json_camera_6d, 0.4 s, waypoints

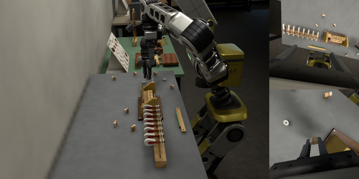R 77 -78 1608, 5 90 44, 67 29 -68, 24. L 70 -137 1124, 6 90 44, 1 -44 90, 110. Base. Camera 1522, -6 -90 -43
{"right": {"position": [0.077, -0.078, 1.608], "rotation": [0.737, -0.333, 0.588, 0.674, 0.292, -0.678], "gripper": 0.024}, "left": {"position": [0.070, -0.137, 1.124], "rotation": [-0.998, 0.047, 0.033, 0.009, -0.437, 0.900], "gripper": 0.110}, "base": [0.000, 0.000, 0.000]}

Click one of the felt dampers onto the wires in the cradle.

{"right": {"position": [0.047, -0.074, 1.497], "rotation": [0.273, -0.433, 0.859, 0.960, 0.068, -0.271], "gripper": 0.013}, "left": {"position": [0.070, -0.137, 1.124], "rotation": [-0.998, 0.048, 0.033, 0.009, -0.438, 0.899], "gripper": 0.110}, "base": [0.000, 0.000, 0.000]}
